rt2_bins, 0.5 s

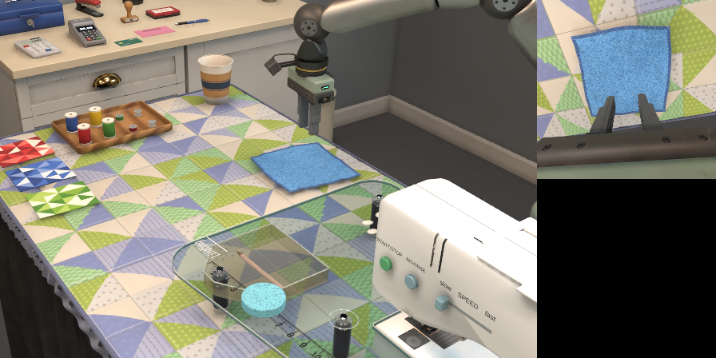R 450 -443 100, 0 0 -100, -10 -99 0, 32. Camera 1317 648 748, -50 -71 -49, -82 57 2

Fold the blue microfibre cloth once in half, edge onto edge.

0 128 81 99 128 127 126 181
